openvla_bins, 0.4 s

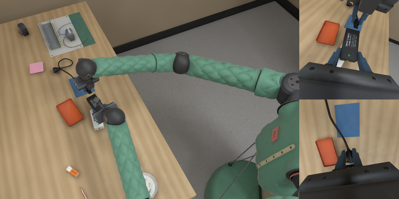R -315 -57 1326, -19 37 91, 80 -48 36, 20. L -239 47 1266, -45 -14 88, 81 -48 34, 49. Camera 1205, 3 -55 -84

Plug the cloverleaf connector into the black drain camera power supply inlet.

129 128 126 128 128 128 0 128 129 127 128 128 128 92
